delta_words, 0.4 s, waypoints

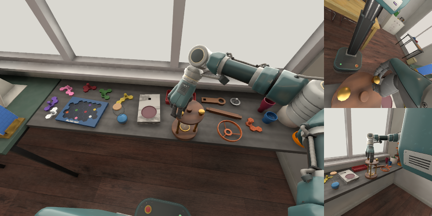R 76 468 327, 0 100 1, -64 0 -77, 19, tips 15 29 124, 24 62 125, 7 62 126, -10 43 56, -22 42 51. Base. Camera 668, 0 80 60, 100 0 0

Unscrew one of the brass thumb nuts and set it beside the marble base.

R up 1 cw 2 close 1t500499500i500501500m500501500r500500500l500500500 B500500500
